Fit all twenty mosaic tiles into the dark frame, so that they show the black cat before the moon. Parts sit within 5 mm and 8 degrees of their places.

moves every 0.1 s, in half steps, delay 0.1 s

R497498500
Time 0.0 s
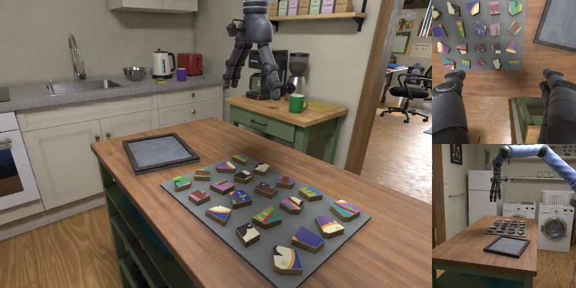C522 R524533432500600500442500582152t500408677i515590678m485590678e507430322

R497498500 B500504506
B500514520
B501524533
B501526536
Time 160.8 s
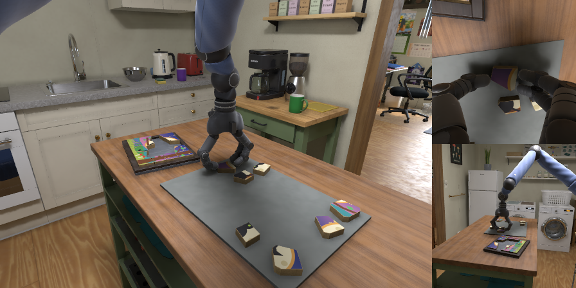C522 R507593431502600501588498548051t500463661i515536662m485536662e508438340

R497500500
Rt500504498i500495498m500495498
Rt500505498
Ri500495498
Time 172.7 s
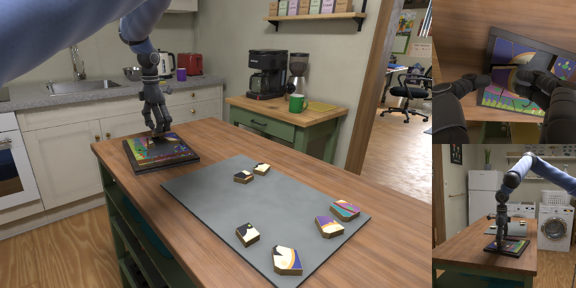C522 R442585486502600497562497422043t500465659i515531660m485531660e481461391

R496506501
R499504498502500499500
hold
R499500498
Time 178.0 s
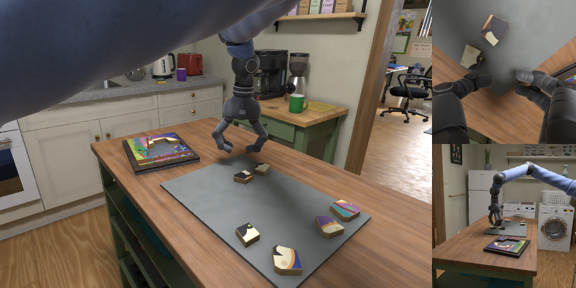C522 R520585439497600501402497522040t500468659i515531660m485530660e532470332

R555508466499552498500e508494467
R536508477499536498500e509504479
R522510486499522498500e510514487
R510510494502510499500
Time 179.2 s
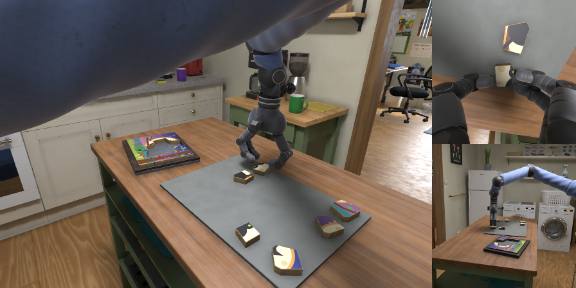C522 R535590430498600502422497562039t500468658i515530660m485530660e536472322

R498512504499500498500
R498514504
R498510501
R497506500
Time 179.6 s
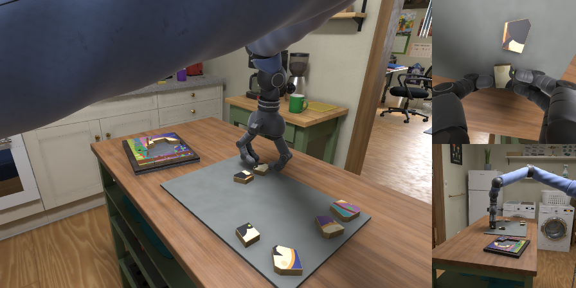C522 R535593431498600502422498562039t500468658i515530660m485530660e536474324

R497504500
hold
hold
Rt500504500i500496500m500496500
Rt500507500i500494500m500493500
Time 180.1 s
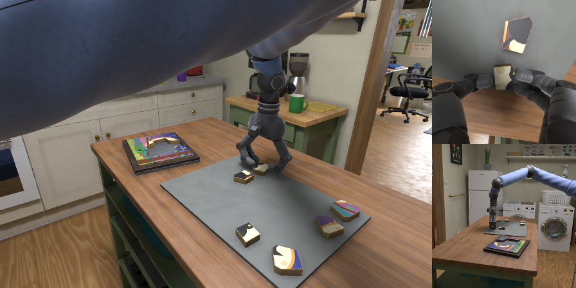C522 R535594431498600502422498562039t500468658i515530660m485530660e536475324

Rt500502499i500499499m500498499
Rt500501500i500498500m500497500
Rt500499500i500499500m500499500
Rt500501499i500497499m500497499
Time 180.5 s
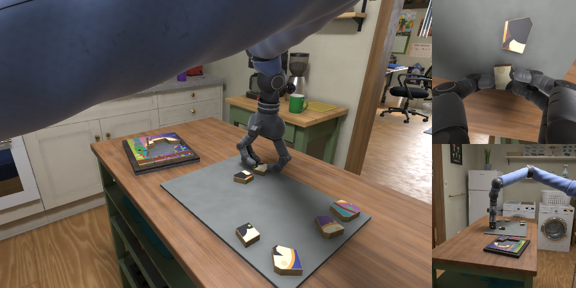C522 R535594431498600502422498562032t500472658i515527659m485526660e536475324

Rt500503498i500496499m500496498
hold
Rt500505498i500496499m500496499
R497496500
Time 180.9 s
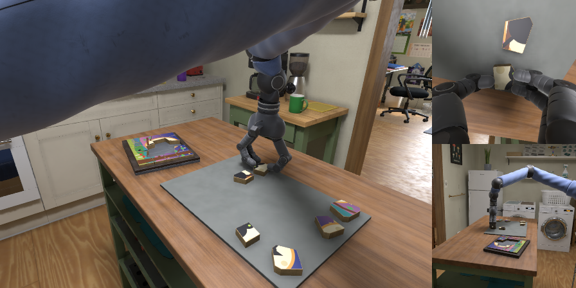C522 R535594431498600502422498562031t500471658i515526660m485525660e536475324

R497494500
R497490500
R497488500
R497490500
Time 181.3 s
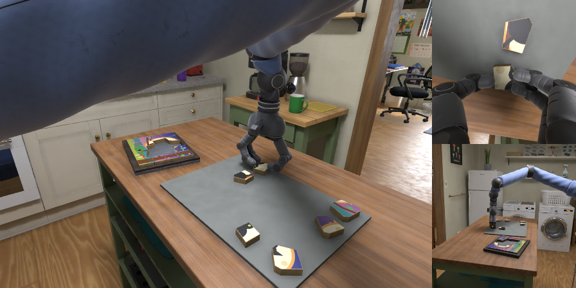C522 R535593430498600502422498562031t500472658i515526660m485525660e536474324

hold
hold
hold
R488478505500494500500t500504499
R479460510500484500500i500497499m500497499
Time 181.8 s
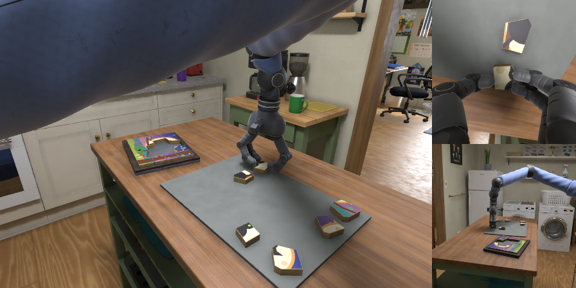C522 R535592430498600502421497562031t500471658i515526660m485525660e536474324

R465458517500470500500t500503499e481470521
R450466524500458500500e478470532
R435478534500442500500e474474543
R422490540500430500500t500502499i500498500m500498500e470478554
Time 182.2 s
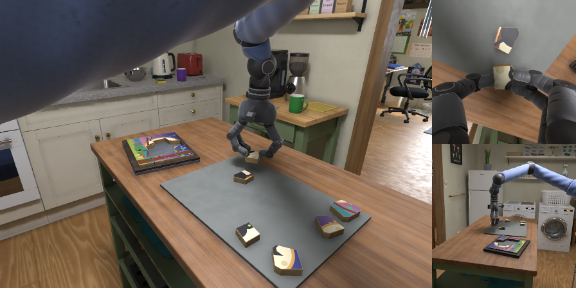C522 R527584435498600501408497539031t500471659i515525660m485525660e532467327

R416498543499424498500e465478561
R416498543499424498500m500498499e464480562
R416496543500426500500e462482561
R416496543501426502500e460480558
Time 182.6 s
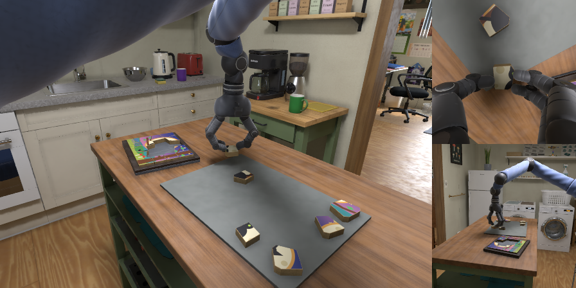C522 R509584444498600499401498483031t500471659i515525660m485525660e524461340

R417496542500424500500
R414496541500424500500
R416498543500426500500
R416498543500424500500e446480559
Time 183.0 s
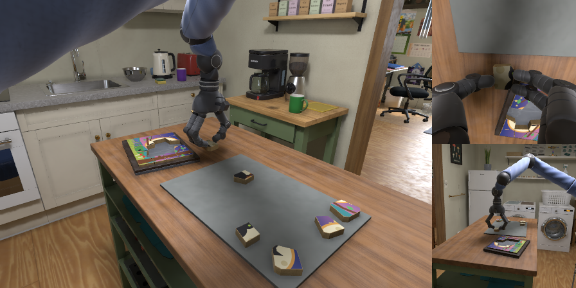C522 R491584454498600498427497432031t500471659i515525660m485525660e514456353

R417498542500426500500e441478558
R416498543501424502500e440480556
R416498543501424502500
R414498541500424500500
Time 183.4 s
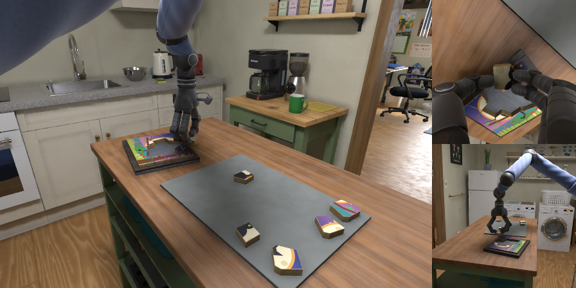C522 R474584463499600497476497403031t500471659i515525660m485525660e501450366

R414498544500424500500
R417500542501426502500
R429502534501438502500e438488542
R445502528503450500500e448490534
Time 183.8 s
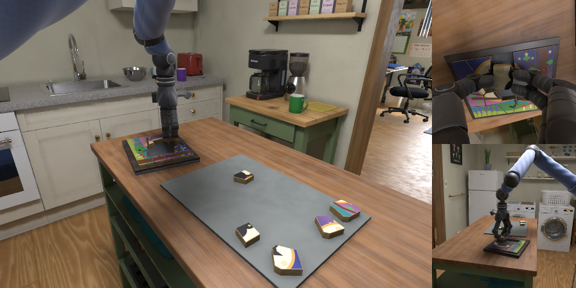C522 R456585472500600497531497405031t500471659i515525660m485525660e486446377

R462504520502466499500e467500523
R475506511500480500500e485506516
R487506503501490502500
R496506501
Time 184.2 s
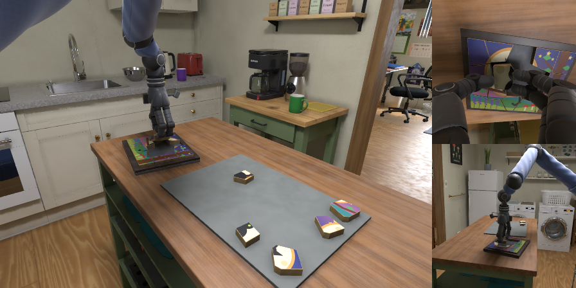C522 R449586476502600497552497415031t500471659i515525660m485525660e476445383

R499506498
hold
hold
hold
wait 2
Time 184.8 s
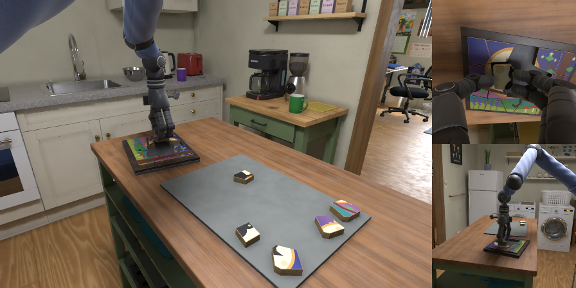C522 R448587476501600498552498415031t500471659i515525660m485525660e477445383

hold
R497504500
R498508501
R498510501
R500510500
R499510498
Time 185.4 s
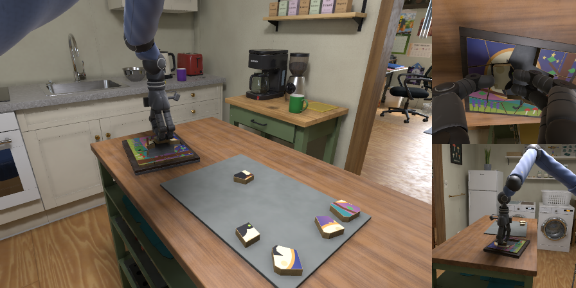C522 R449589476501600498552498415031t500471659i515525660m485525660e477447384

R497508500
R494506502
R492506506i500498499m500499500
R492508506
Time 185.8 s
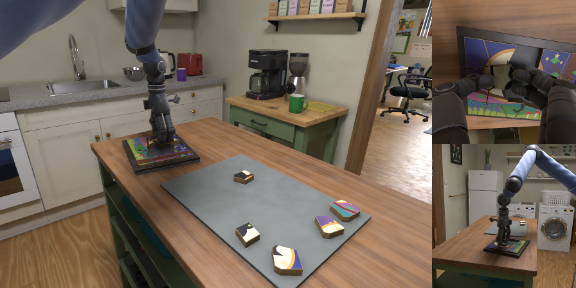C522 R448591477501600498552498415031t500471659i515525660m485525660e478448385

R497506503t500501499
Rt500501500i500499500m500499500
Rt500499501i500501500m500501500
Rt500497501i500502500m500502500
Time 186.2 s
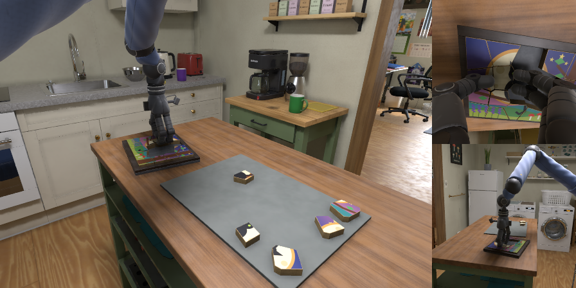C522 R448592478501600498552498415031t500471658i515525660m485525661e477449386

Rt500496500i500504500m500504500
hold
Rt500497500
Rt500497501
